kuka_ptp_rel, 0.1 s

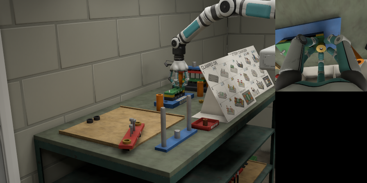R joints 15 74 50 0 56 137, 744 -183 87, -1 0 -100, -88 -47 1, 37, tips 0 -26 146, 25 -8 146, 15 22 146, -16 21 146, -25 -8 147. Torso joints 863. Base. Camera -247 1588 544, 58 -78 -23, -81 -58 -4

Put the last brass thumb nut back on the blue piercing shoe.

PTP_REL {A1 0.05, A2 -1.13, A3 0.84, A4 -0.03, A5 0.36, A6 -1.03}
GRIP(37.0)
